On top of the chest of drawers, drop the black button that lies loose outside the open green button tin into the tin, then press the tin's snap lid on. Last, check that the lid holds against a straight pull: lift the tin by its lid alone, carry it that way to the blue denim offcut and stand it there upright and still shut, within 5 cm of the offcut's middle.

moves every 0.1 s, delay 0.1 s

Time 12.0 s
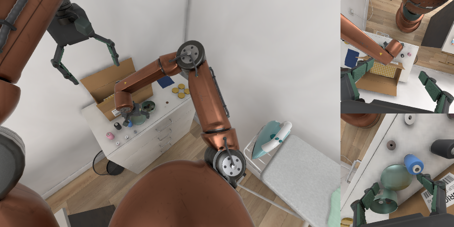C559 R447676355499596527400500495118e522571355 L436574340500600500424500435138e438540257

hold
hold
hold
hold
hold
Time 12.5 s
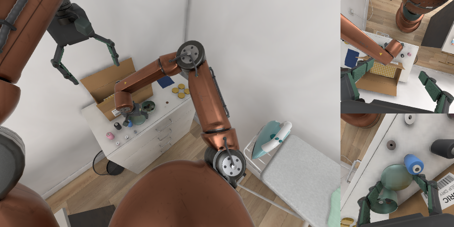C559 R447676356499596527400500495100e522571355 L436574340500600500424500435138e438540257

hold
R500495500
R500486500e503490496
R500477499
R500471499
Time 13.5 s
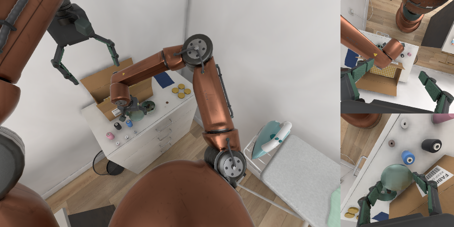C559 R447663356498596527400500494100e525565353 L436574341500600500424500435138e438540257

hold
hold
hold
R507499507502495501500
R515499515504490501500
R524499524506485501500
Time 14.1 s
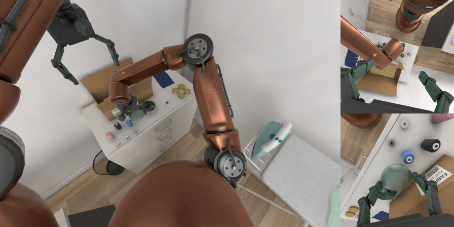C559 R447663356498596527400500494100e526565353 L436574341500600500424500435138e438540257

R528499529506483501500
R529499531506481501500e547500505
R529499531506481501500
R525499527506483501500
R521500521505487501500
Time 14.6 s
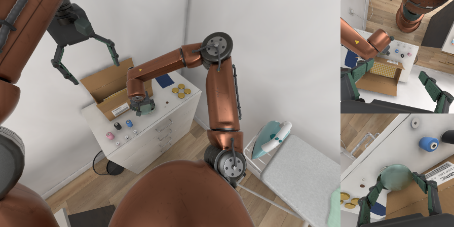C559 R458662368488593534405499468100e544565356 L436574340500600500424500435138e438540257

R512505512503492501500
R506509506
R501511501
R500509501
R499505502
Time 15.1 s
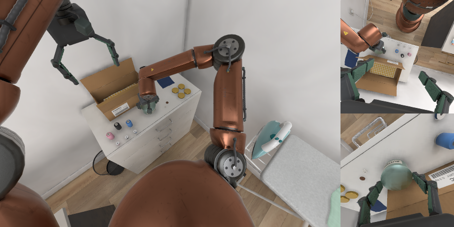C559 R464665374483592536410500457100e553567357 L436574340500600500424500435138e438540257

R498502503
R498501504
R498501503498500499500
R498501503497500499500
R498501502495500498500
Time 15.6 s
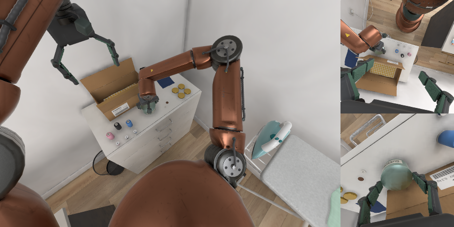C559 R463666375483592536410500457100e552568357 L436574340500600500424500435138e438540257

R498502502495500498500
R499502502494500497500
R499503502494500497500
R499504502494500497500
R499504501
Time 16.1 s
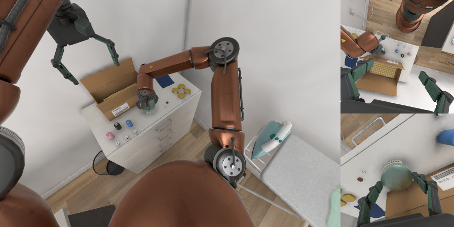C559 R462667376487595529410500457100e551570358 L436574340500600500424500435138e438540257

R500503501
hold
R501501500500500500500
hold
hold
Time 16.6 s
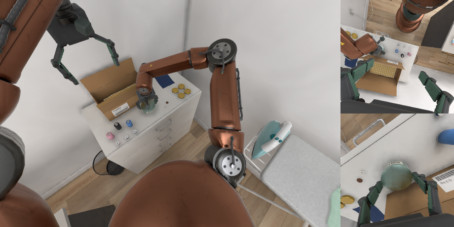C559 R462669377488596525410500457100e550572359 L436574340500600500424500435138e438540257

R500500500500500500513
hold
hold
hold
hold
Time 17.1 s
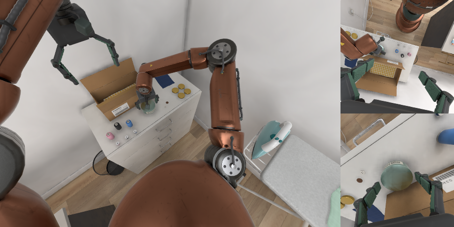C559 R462669377488596525410500457113e550572359 L436574340500600500424500435138e438540257

hold
R500498499
R500492500500502500500
R499485501500504500500
R499484502500505500500e498491496
R499488502500505500500
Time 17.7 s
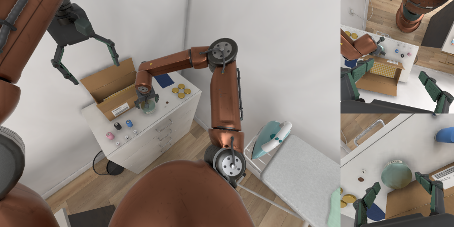C559 R462666377489596525409500460113e550571359 L436574340500600500424500435138e438540257

hold
hold
hold
R500499500500500500462
hold
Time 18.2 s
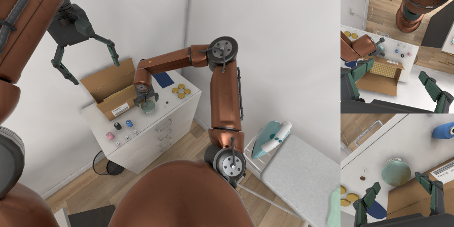C559 R462664378490596526407500463113e549569358 L436575341500600500424500435138e438540257

hold
hold
hold
hold
hold
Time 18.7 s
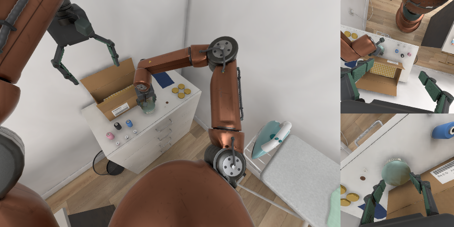C559 R462664378490596526407500463082e549569358 L436575341500600500424500435138e438540257

hold
R500501500
R500504500
R500508500
R500511499
R500512499
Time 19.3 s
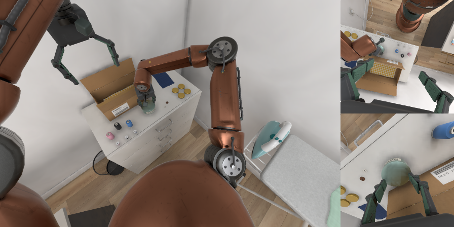C559 R462665378490596526407500463075e549570358 L436575341500600500424500435138e438540257

R500512499
R500514499
hold
R501511499
R501503499
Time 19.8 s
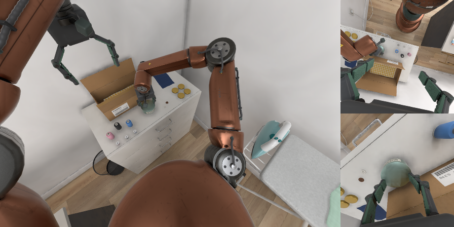C559 R461667378489596526407500463077e548571359 L436575341500600500424500435138e438541258

R502494499499501500500
R503492496499504500500
R503492493500507500540
R502494493500506500540
R501497495500503500540
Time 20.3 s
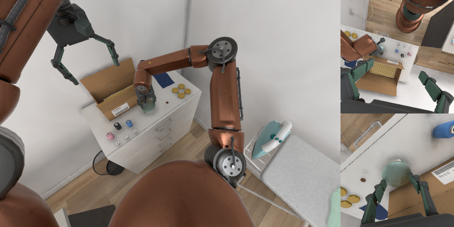C559 R462665377490596526406500465075e549570358 L436575340500600500424500435138e438540257

R500499499500501500536
hold
hold
hold
hold
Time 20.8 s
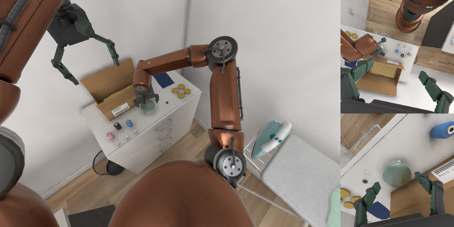C559 R463664376491596526405500469117e549569358 L436574341500600500424500435138e438540257

hold
hold
hold
R500511499
R500520499
R500521499e493504502
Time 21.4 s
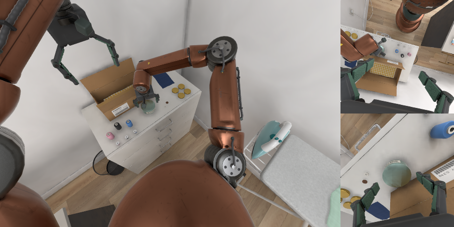C559 R462666376491596526405500469119e549569358 L436574341500600500424500435138e438540258

R500513500e494503501
Re498498499
hold
R501500499500500500474
hold
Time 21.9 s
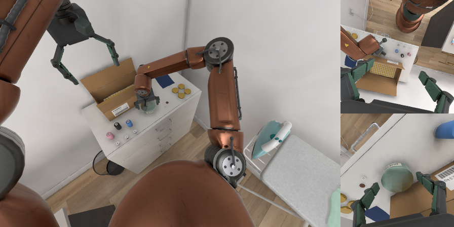C559 R462670376491596526405500469119e547570359 L436574340500600500424500435138e438540257

hold
R500499500
hold
hold
hold
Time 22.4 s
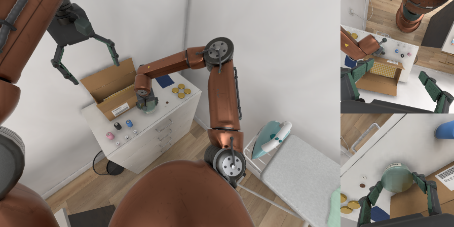C559 R463670376492596526405500469098e547570358 L436574340500600500424500435138e438540257

hold
R500498499500500500493
R500492499500500500504
R500485500
R500479500
R500479500
R500485499
